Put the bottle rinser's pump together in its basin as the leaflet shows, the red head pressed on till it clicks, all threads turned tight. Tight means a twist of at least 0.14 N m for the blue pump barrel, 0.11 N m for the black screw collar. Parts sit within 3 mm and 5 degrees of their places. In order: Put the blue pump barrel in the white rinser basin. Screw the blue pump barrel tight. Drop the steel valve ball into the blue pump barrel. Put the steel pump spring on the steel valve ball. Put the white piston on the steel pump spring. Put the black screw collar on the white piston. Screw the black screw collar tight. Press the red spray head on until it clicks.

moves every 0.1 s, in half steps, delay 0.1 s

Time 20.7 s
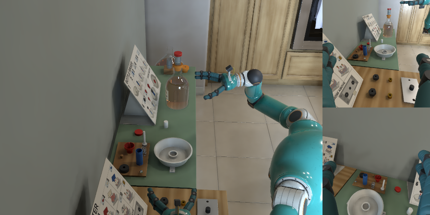C535 R543723613402507481480484597126t500425646i512574647m488574647e618777668 L510745479487507599599506512126t500575645i512426647m488426647e576786415

hold
R500494500 L500494500
R501482498e497488495 L501482498e490500512
R503466500502500501500e498474493 L503466500502500501500e483494520
R503454500e498462493 L502454501e482480518
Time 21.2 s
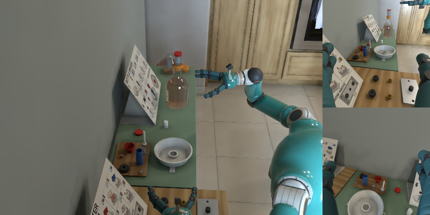C535 R543719613402507480480484597126t500425646i512574647m488574647e617775667 L510742479487506599599506512126t500575645i512426647m488426647e575786416

R503446500e494454492 L501446498499500502500e481468516
R503446497e499456492 L501448498e487462512
R501452498499500502500e505460491 L503454500e495462509
R501458498e508464491 L500458500e498464509
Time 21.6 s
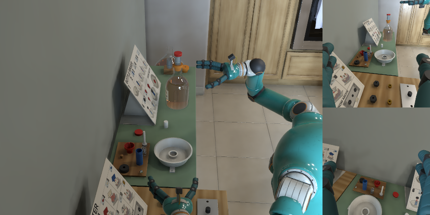C535 R544708613402506480480483596126t500425646i512574647m488574647e616765666 L510730479487506599599507512126t500575645i512426647m488426647e571780419

R503456500502500501500e508462491 L501456498502500501500e498462509
R503456500e509460489 L501456498e499460507
R500460500e510464488 L500458500e501460508
R499462502e513466488 L500462500e501460508
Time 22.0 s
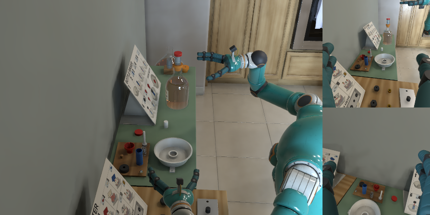C535 R544698612402506480480483596126t500425646i512574647m488574647e618757663 L511720479487505599599508512126t500575645i512426647m488426647e570771421

R497468500498500499500e514470483 L499468502498500499500e503460508
R496480502e520480480 L496480502e508464509
R492498503500500497500e517496480 L493496502497500497500e508478509
R492510503e505506488 L496508502
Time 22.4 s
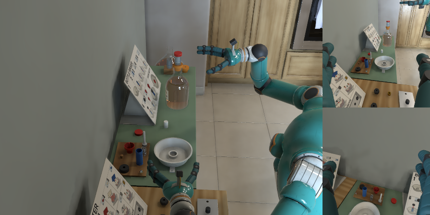C535 R544691613402506480480483596126t500425646i512574647m488574647e621750660 L510714479488506599599507512126t500575645i512426647m488426647e571763423

R496510502 L497506500500498497500
hold
R504490498500500500500
hold
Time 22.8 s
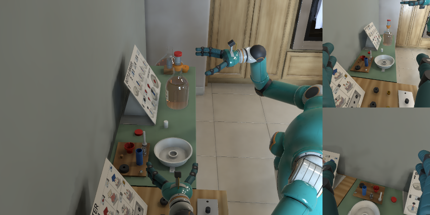C535 R543694613402507480479484597126t500425646i512574647m488574647e622752659 L510716479487507599599505513126t500575645i512426647m488426647e572762424

hold
hold
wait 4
B501499500
B505495501
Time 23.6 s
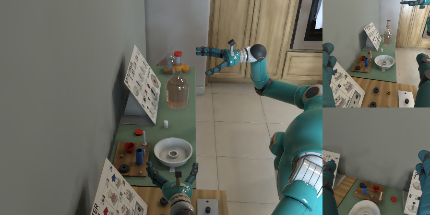C535 R543693613402508480479484597126t500425646i512574647m488574647e622751659 L510715479487507599599506513126t500575645i512426647m488426647e572762424

B510490502
L498500506 B516485503
B521480504
B526476505
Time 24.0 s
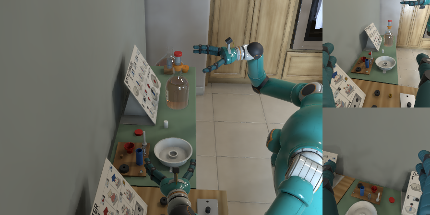C535 R540693619402508480479484596126t500425646i512574647m488574647e619751664 L507715484486506599599506513126t500575645i512426647m488426647e570762429

B530473506
B532470507
B535467507
B537465507
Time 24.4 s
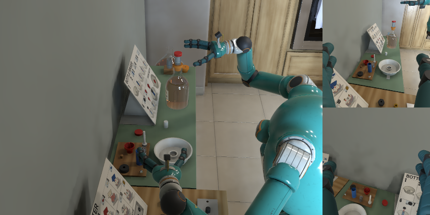C535 R530693633403508478477484596126t500425646i512574647m488574647e609751679 L500715498484507599599506515126t500575645i512426647m488426647e564762443

B538465507
B538465508
B537465508
B536466507
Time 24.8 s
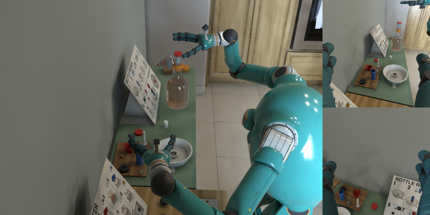C535 R518693651403508475474484595126t500425646i512574647m488574647e596751698 L491715516482507598598506518126t500575645i512426647m488426647e557762462

B534468507
B531471506
B527474505
B523478505
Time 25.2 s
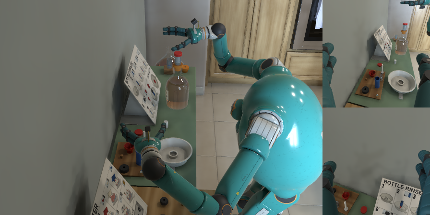C535 R507693667404508473473484595126t500425646i512574647m488574647e584751716 L483715531480507598598506520126t500575645i512426647m488426647e549762479

B518483504
B513488503
B508493501
hold
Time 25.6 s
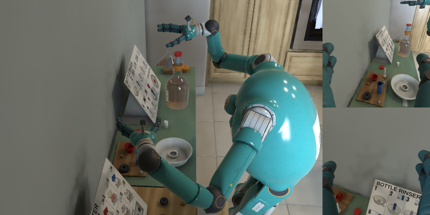C535 R501693675404508472471484595126t500425646i512574647m488574647e577751726 L479715539479507598598506521126t500575645i512426647m488426647e545762488

hold
L501502498t500499500i500501500m500501500
L495510509500498494500t500491500i500509500m500509500
L489522522496496486500t500488500i500512500m500512500
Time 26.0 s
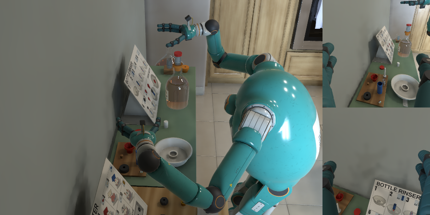C535 R501693675404508472472484595126t500425646i512574647m488574647e577751727 L479716539479507598598505521126t500574646i512427647m488427647e545762489

L484538534485488474500t500489500i500511500m500511500
L479550543472478463500t500492500i500511500m500511500
L481552547464466456500t500493500i500511500m500511500
L485550545462456455500t500494500i500511500m500511500
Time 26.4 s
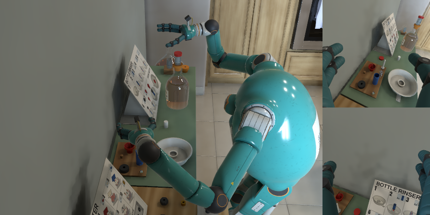C535 R501693675404508472472484595126t500425646i512574647m488574647e576751727 L474725547471527592593487533102t500561646i512442647m488442647e547759486

L488550545467446456500t500494500i500511500m500511500
L491548545473440458500t500494500i500511500m500511500
L495548543487438460500t500493500i500511500m500511500e500412484
L495548543498434462500t500492500i500511500m500511500e490424497
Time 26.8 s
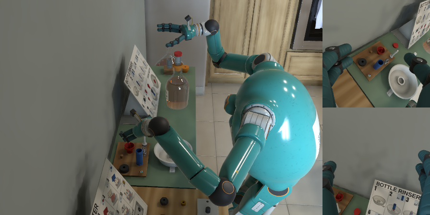C535 R501693675404508473472484595126t500425646i512574647m488574647e576751727 L472737556453558566564472571081t500553646i512455647m488455647e550741478

L496550541513436461500t500491500i500512500m500512500e481438507
L497548540524438460500t500491500i500510500m500510500e476460513
L499550538532440456500t500491500i500505500m500505500
L499546538537444453500t500491500i500504500m500504500
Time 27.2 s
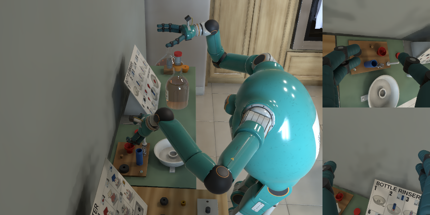C535 R501693675404507473472484595126t500425646i512574647m488574647e576751727 L471748565445568549513450585059t500543646i512467647m488467647e546728479

L499552538534446448500t500489500
L497548537530448444500t500493499i500508499m500508499
L499546538522448440500t500498500i500501500m500501500
L502548538511448438500t500498500
